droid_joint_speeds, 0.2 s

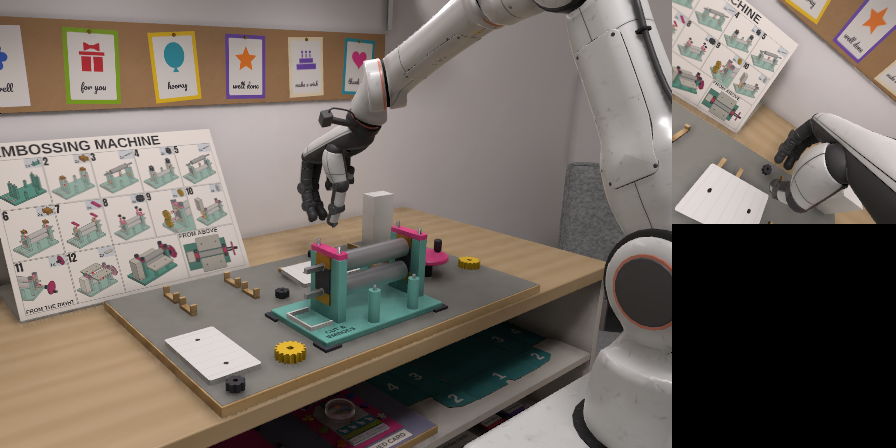R joints 10 22 94 3 31 -24, 745 -75 116, 2 0 -100, 100 -3 2, 27, tips 22 42 176, 34 90 178, 9 90 178, -14 57 94, -30 56 85. Torso joints 476. Base. Camera -160 634 415, 75 -61 -27, -63 -78 2

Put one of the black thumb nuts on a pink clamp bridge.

[0.11, 0.28, -0.24, 0.78, 0.19, -1.30, 0.80, 0.000, 0.000, 0.000, 0.000, 0.000, 0.000, 0.000, 0.000, 0.000, 0.000, 0.000, 0.000, 0.000, 0.000, 0.000, 0.000, 0.000, 0.000, 0.00]
